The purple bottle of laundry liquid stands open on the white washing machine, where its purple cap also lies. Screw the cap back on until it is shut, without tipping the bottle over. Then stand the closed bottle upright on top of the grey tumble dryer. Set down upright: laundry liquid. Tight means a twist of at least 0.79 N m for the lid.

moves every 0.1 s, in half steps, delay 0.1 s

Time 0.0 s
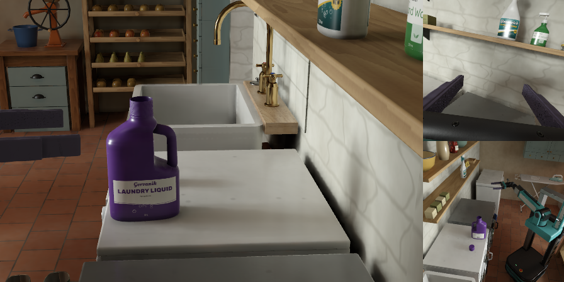C519 R454558426593507537537495407128e373557419

hold
R501506496499502501500
R504516487494506506500
R511536474485510510500
R521556461471516516500
R536570457452516518500
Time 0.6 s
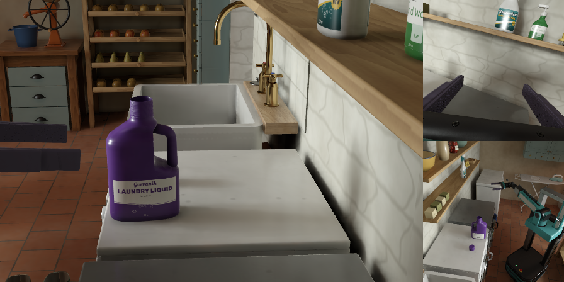C519 R457566421594518528531486406128e375557420

R552576464431510520500
R562572482420500517500
R567556503417490514500
R571542524417480511500
R576530542418474510500
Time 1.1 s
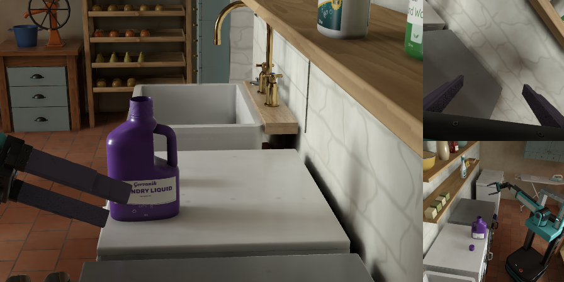C519 R472582417590542509536436432128e388556426

R579524557422468509500
R579518568425462506500
R576514579427460504500
R574512588428458503500
R572510595431456503500
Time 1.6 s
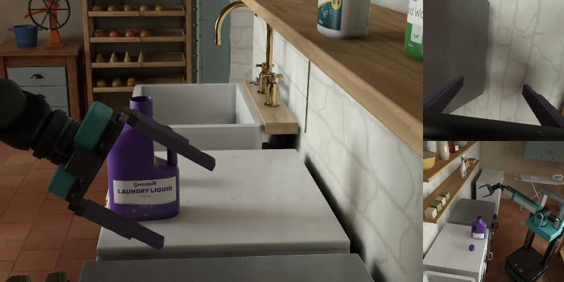C519 R495588438585552504551415514128e414555446

R568510599434454503500
R564508603438454501500
R559508606441454501500
R554508611442454500500
R550508612445452500500
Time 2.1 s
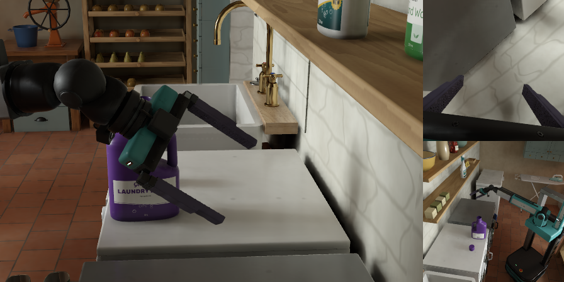C519 R511590463582557507535441573128e429554463

R546508614448452500500
R542506615449454498500
R536508618450454497500
R529510620453452497500
R526510620453452497500
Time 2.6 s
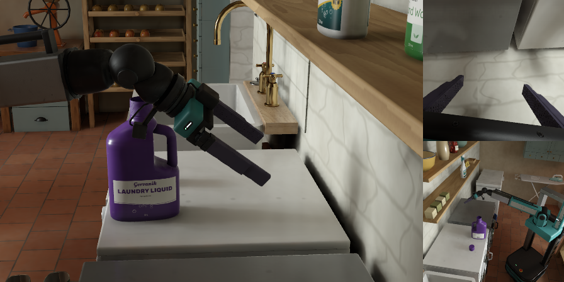C519 R523592498577562514490490599128e445553491

R522510621453454497500
R518510623456454497500
R512512623459452497500
R508514621459452497500
R502514622459452497500
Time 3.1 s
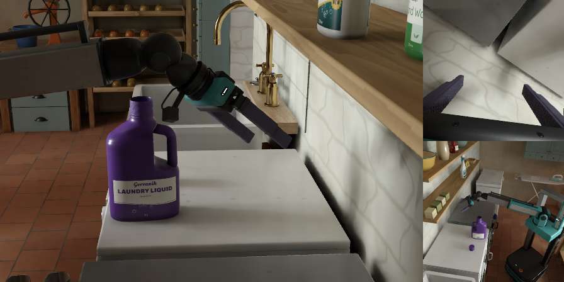C519 R528595528572566520452527584128e452552511

R498514623460452495500
R494516622463452495500
R488518622463450498500
R482520622463450498500
R477520619465450496500
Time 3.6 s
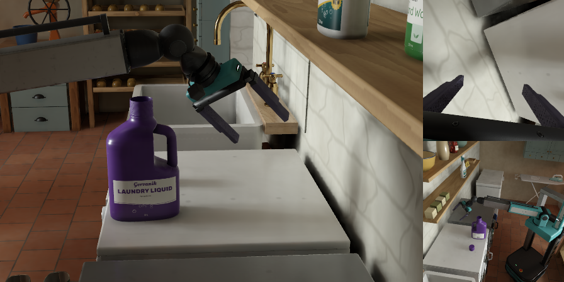C519 R526601565563574526423554533128e457552542

R471522617466450498500
R465524617467450499500
R460528614467450499500
R451530611469448501500
R444532607469448503500
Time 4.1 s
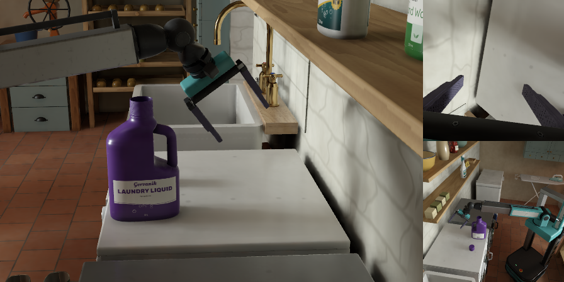C519 R517607593552581528420557482128e457553563

R437536600469448506500
R428540595472448509500
R418542585472448515500
R407546571473450519500
R396550547474456527500
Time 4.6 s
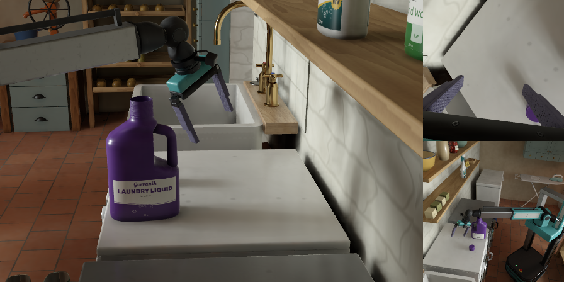C519 R498617619531592524438539432128e454555589

R387552519475464534500
R395544491479478539500
R412534471484490537500
R437522464488498530500
R461512471492504520500
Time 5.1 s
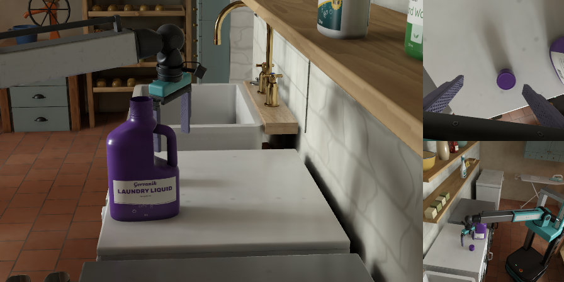C519 R470630619494599509450505414128e452562601

R480504483495504511500
R493500493
hold
hold
R500502500
R499510499
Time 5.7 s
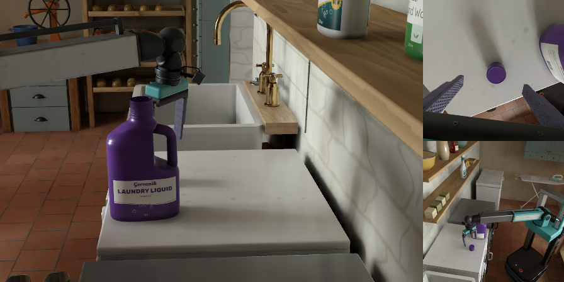C519 R467630616490599506448500414128e452562600

R497520497
R494538497
R491556497
R491564497
R494564497500502500500
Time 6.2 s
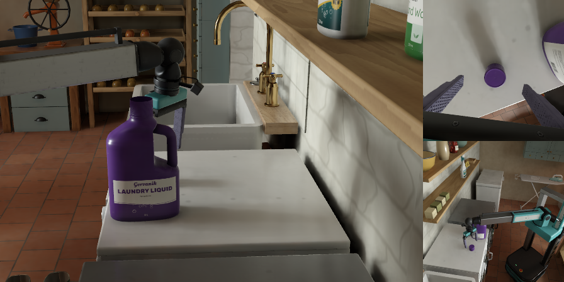C519 R466640616490599506448500414128e451573599

R497558497
R499550499500500500500
R500538500
R500526500
R500512500
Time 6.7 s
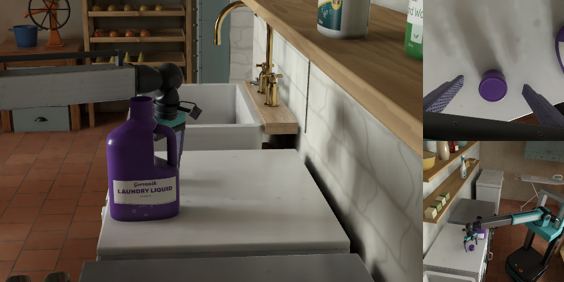C519 R465654615489599506448500415128e450584599

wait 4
R500500500500500500460
R500500500500500500460
R500500500500500500460
hold
R500500500500500500460
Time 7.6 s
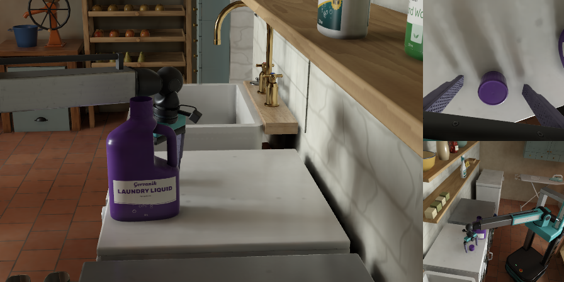C519 R465655615489599506448500415111e450584599

R500500500500500500460
R500500500500500500460
R500500500500500500460
R500500500500500500490
R500500500500500500490
R500494500500500500490
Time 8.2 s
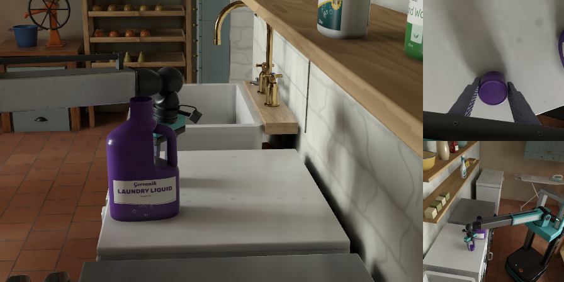C519 R465655615489599506448500415056e450584599

R500484500
R500466500
R500446500
R496428490500502500500
R490410476500504500500
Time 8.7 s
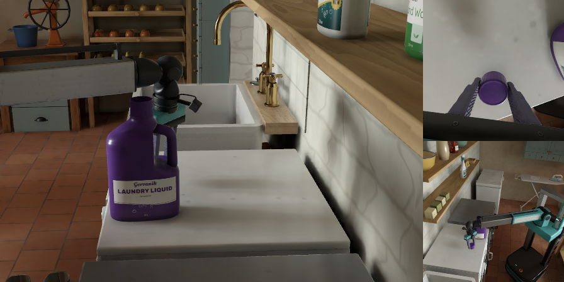C519 R465643615490599507447500415056e450574598

R487400462500506500500
R485396458499508501500
R485396455499508501500
R485398455499506501500
R484398456500506500500
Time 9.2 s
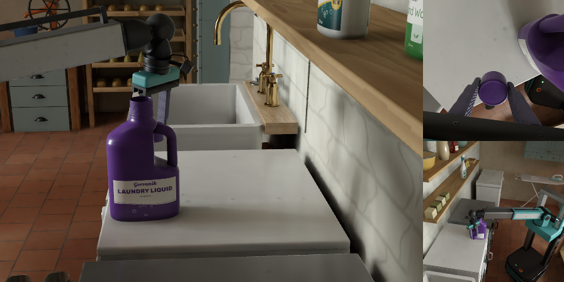C519 R461615603490599507442500419056e445549588

R485396458500506500500
R485398455499506501500
R486402454499506501500
R484408451500508500500
R481418442500508500500
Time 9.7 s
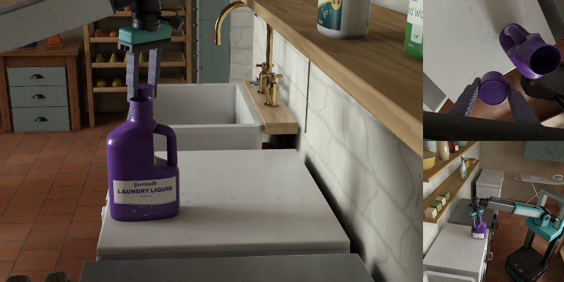C519 R456588591491599508437500423056e440526576

R478436440499508501500
R479460438500506503500
R482482447499504501500
R488494463500504500500
R493500482
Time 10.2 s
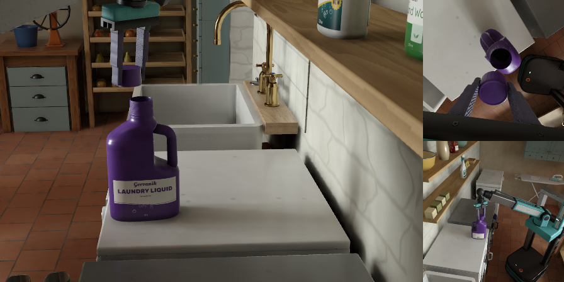C519 R451578576491599509432500426056e435517563

hold
hold
hold
R500500500
R504500496
R511502491
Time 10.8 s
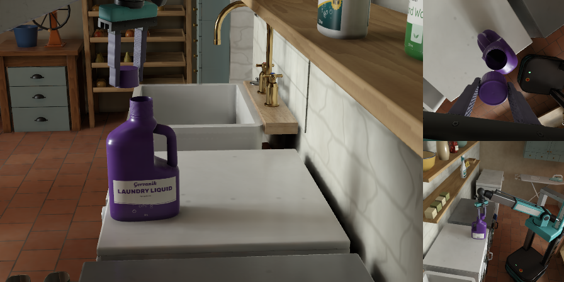C519 R451578576491599508432500426056e435517562

R521504484
R532506473
R535510470
R531516474
R521520484
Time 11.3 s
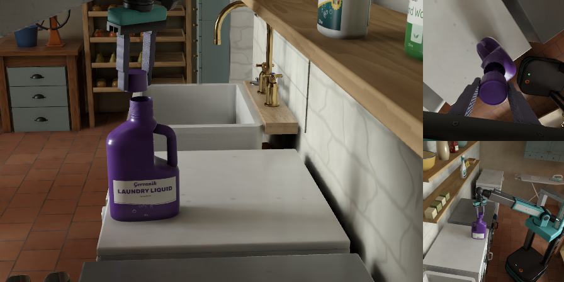C519 R458580569491599509432500426056e442519556

R510524493
R501526499
R500526500
R500526500
R500530500
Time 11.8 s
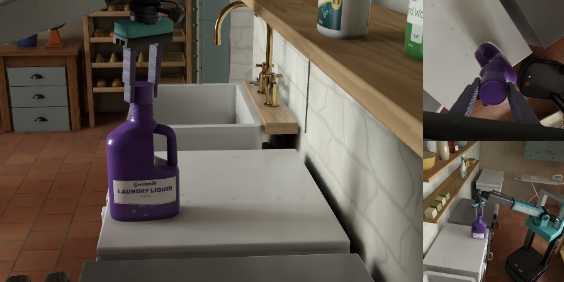C519 R460587568491599508432500426056e443526555

R500530500
R500524500
R500514500
R500506500
hold
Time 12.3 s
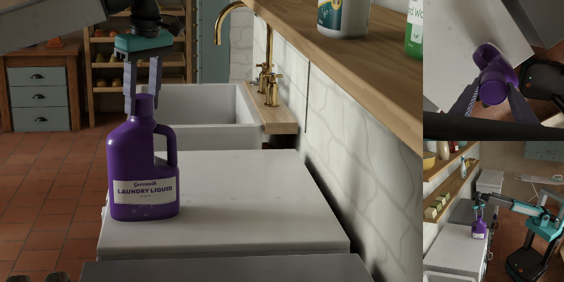C519 R460592568491599508432500426056e443530555

hold
R500508500500516500500
R500510500500534500500
R500510500500554500500
R500510500500572500500
R500512500500582500500
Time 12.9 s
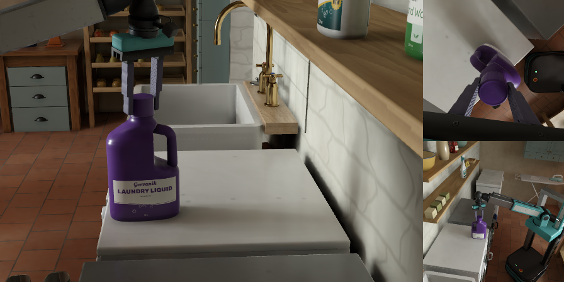C519 R460592568494599511413500450056e440530554

R501512499499586501500
R501512499499588501500
R501512499500588500500
R501512499500588500500
R501514499499588501500
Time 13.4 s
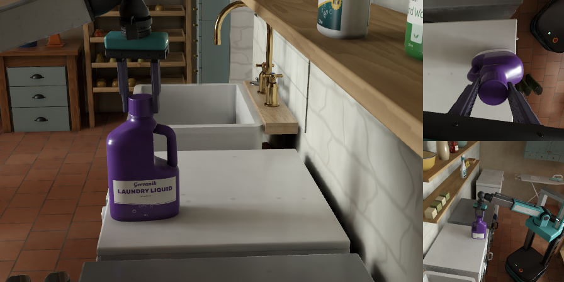C519 R460592568503599512402500520056e435530553

R501514499499588501500
R501514499499588501500
R501514499499590501500
R501514499500590500500
R501514499500588500500
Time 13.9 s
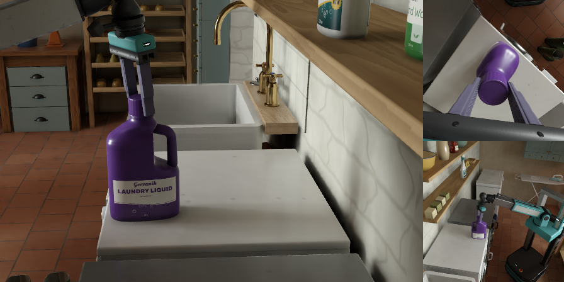C519 R460593568511599506448500585056e430531556

R501516499499588501500
R501516499500588500500
R501516499500588500500
R501516499500588500500
R500518497500588500500
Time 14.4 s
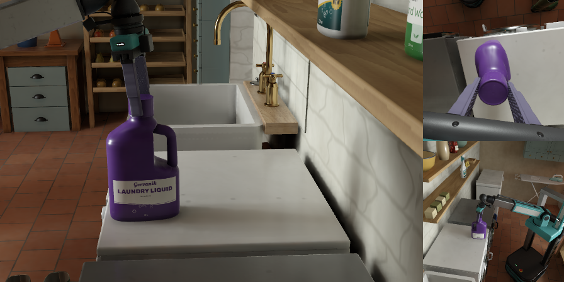C519 R460593568512599496535500594056e430531563

R500518497500590500500
R500520497500590500500
R500522497500588500500
R500522497500588500500
R500524497500588500500
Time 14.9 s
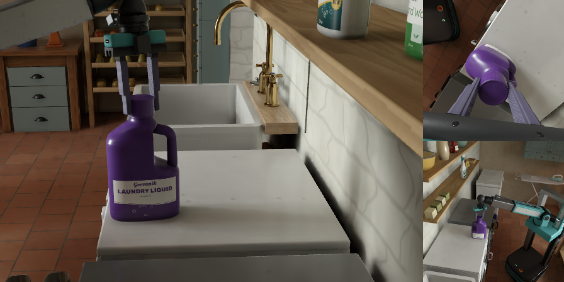C519 R460593567506599489589500546056e434531567

R499524499500590500500
R499524499500592500500
R499524499500592500500
R499524499500588500500
R500524500500584500500
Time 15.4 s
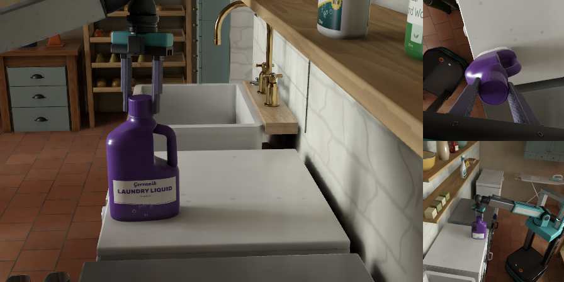C519 R460593567496599488594500465056e441531567

R503516503500558500500
R503506503500526500500
R501502501
hold
hold
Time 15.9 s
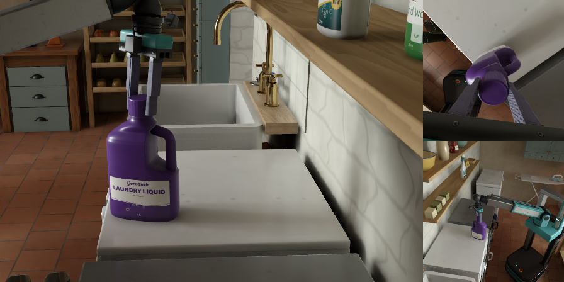C519 R460593567491599491571500430056e443530566

R501494499
R501484496
R507474481503500500500
R514468466506498500500
R526476442508496500500
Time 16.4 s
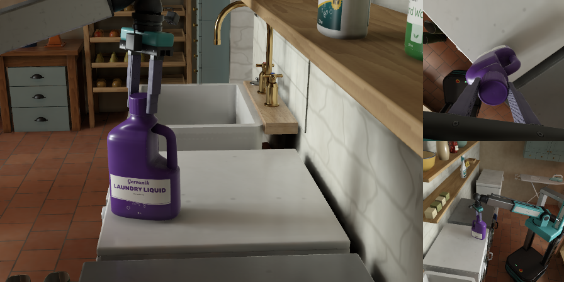C519 R461590565491599493571501430056e445527561

R534480424508496500500
R537486416510496501500
R535490414511494500500
R537494416511494500500
R538496417511496500500
